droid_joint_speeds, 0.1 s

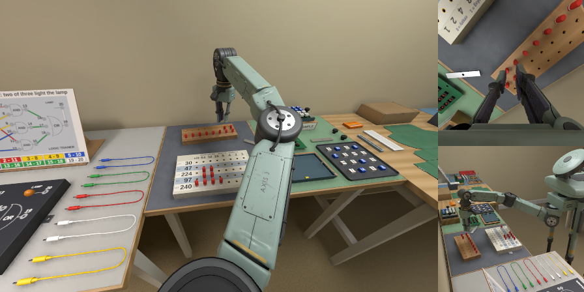R joints 40 110 -85 54 -76 105 -122, 848 -119 118, -1 1 -100, 66 75 0, 18. Torso joints 521. Base. Head -8 40. Camera 240 -12 460, 76 -11 -64, -14 -99 0

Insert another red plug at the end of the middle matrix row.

[-0.47, -0.09, -0.19, -0.95, -0.18, 0.01, -0.57, 0.85, 0.000, 0.000, 0.000, 0.00, 0.00, 0.00]
